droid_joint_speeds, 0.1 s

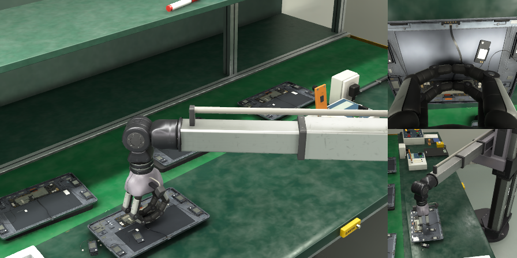R joints -90 255 255 3 -92 -43, 42 982 23, -4 -3 -100, -67 74 0, 0, tips 18 -7 131, 18 6 131, -18 6 131, -18 -6 131. Torso joints 699. Camera -1164 749 978, 87 8 -49, 8 -100 -2

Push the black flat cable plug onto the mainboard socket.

[0.00, 0.000, -0.001, 0.00, 0.00, 0.00, 1.00, 0.000, 0.000, 0.000, 0.000, 0.000, 0.000, 0.000, 0.000, 0.000, 0.000, 0.000, 0.000, -0.026]
